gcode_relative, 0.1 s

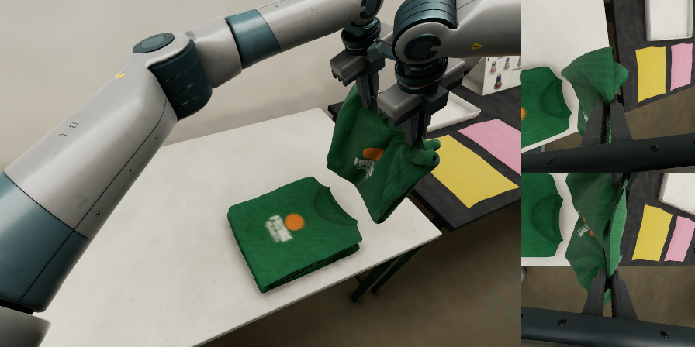R 558 -332 381, 18 -43 -88, 34 -82 47, 11. L 695 -274 382, 18 -43 -89, 35 -82 46, 8. Base. Head 0 48. Camera 136 -3 737, 67 0 -75, 0 -100 0

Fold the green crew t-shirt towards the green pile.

T1 G91 G1 X0.0 Y0.0 Z0.0 A0.0 B0.0 C0.0 S6.6
T2 G91 G1 X0.0 Y0.0 Z0.0 A0.0 B0.0 C0.0 S4.7
